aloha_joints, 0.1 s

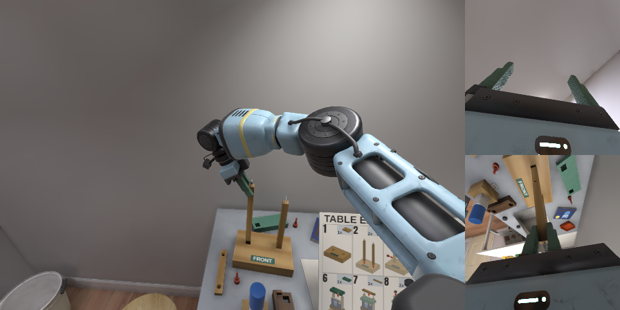R joints 117 17 -125 56 107 -104 154, 547 -288 274, -30 -43 -85, 83 -56 -1, 17. L joints 113 25 -31 58 43 -59 26, 699 308 776, 99 -16 -2, 14 93 -33, 110. Torso joints 501. Base. Camera 119 -37 655, 81 -36 -46, -41 -91 0
[1.973, 0.431, -0.542, 1.010, 0.743, -1.032, 0.446, 1.00, 2.048, 0.299, -2.184, 0.977, 1.870, -1.811, 2.691, 0.15, 0.501, 0.000, 0.000, 0.000]

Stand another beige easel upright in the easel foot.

[1.973, 0.431, -0.542, 1.009, 0.743, -1.032, 0.446, 1.00, 2.038, 0.295, -2.185, 0.979, 1.865, -1.809, 2.699, 0.00, 0.501, 0.000, 0.000, 0.000]
